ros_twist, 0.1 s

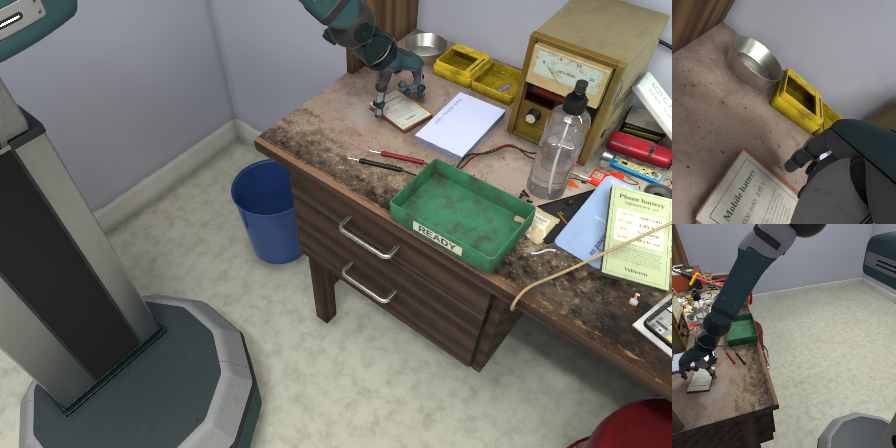R 273 660 27, 3 -1 -100, 28 96 0, 59, tips 15 -4 124, 15 97 125, 6 44 74. Camera 768 -56 685, -45 46 -76, 75 66 -5

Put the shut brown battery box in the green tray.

twist: {linear: {x: 0.001, y: -0.004, z: -0.030}, angular: {x: 0.00, y: 0.00, z: 0.00}}
gripper: {position: 0.059}
thumb: {thumb_x: 0.000, thumb_y: 0.000, thumb_z: 0.000}
index: {index_x: 0.000, index_y: 0.000, index_z: 0.000}
middle: {middle_x: 0.000, middle_y: 0.000, middle_z: 0.000}
